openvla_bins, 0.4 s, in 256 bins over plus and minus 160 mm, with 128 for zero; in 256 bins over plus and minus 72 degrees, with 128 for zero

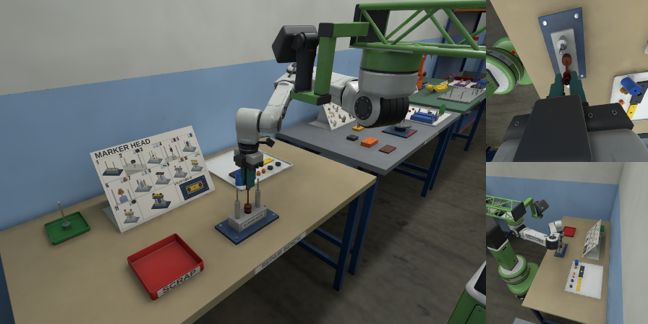R 18 72 985, 0 89 45, -68 -33 66, 16. Base. Camera 1484, 0 -89 -45

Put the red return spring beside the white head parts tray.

129 98 130 128 128 128 1 128 128 128
